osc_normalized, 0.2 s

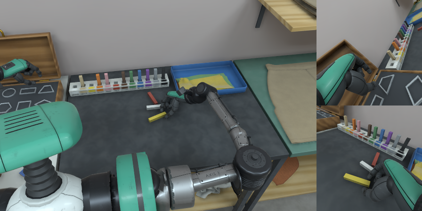R 516 -363 815, -15 48 -87, 95 32 1, 14, tips 16 26 124, 15 67 125, 6 44 74, -10 40 66, -21 39 60. L 695 143 927, 31 -36 -88, -57 67 -47, 12, tips 15 -28 125, 16 -67 126, 6 -43 74, -10 -40 66, -22 -39 59. Base. Camera -183 -200 1593, 69 -13 -72, -18 -98 1

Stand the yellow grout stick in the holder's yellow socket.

[-0.001, 0.003, -0.006, 0.000, 0.000, 0.000, 0.76, 0.002, 0.019, -0.001, 0.002, -0.009, 0.000, 0.000, 0.000, 0.000, 0.000, 0.000, 0.000, 0.000, 0.000, 0.000, 0.000, 0.000, 0.000, 0.000, 0.000, 0.000, 0.75, 0.000, 0.000, 0.000, 0.000, 0.000, 0.000, 0.000, 0.000, 0.000, 0.000, 0.000, 0.000, 0.000, 0.000, 0.000, 0.000, 0.000, 0.000]
